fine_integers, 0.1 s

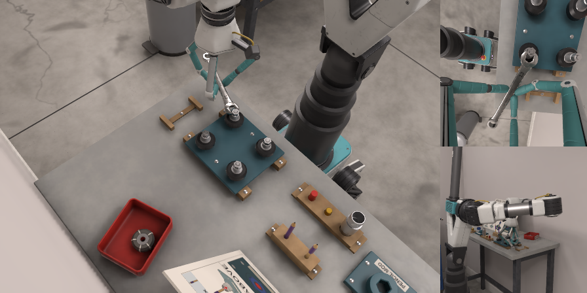R 353 -88 29, 0 6 -100, 93 -35 -2, 9, tips 0 -16 168, 6 5 166, -7 5 165. Camera 720 312 705, -36 -37 -86, -77 63 6
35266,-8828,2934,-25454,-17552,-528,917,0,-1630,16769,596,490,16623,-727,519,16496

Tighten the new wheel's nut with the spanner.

35188,-9541,2935,-25450,-17548,-548,0,0,-892,16413,396,-149,16384,-676,102,16346
